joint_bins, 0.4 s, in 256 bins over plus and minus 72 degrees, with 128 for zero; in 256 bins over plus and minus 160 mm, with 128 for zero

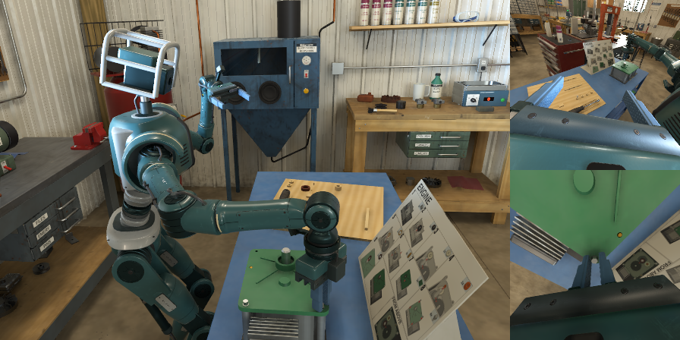R joints 78 81 -66 56 -98 98 -150, 380 -679 137, 2 -1 -100, 83 56 1, 16. L joints 43 42 14 133 -75 85 -4, 346 173 391, 41 -88 -24, -91 -39 -12, 110. Torso joints 393. Base. Camera 142 -1270 682, 17 91 -37, 98 -20 -4

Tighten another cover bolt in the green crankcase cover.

128 128 128 128 128 128 128 0 128 128 128 128 128 128 128 255 128 128 128 128
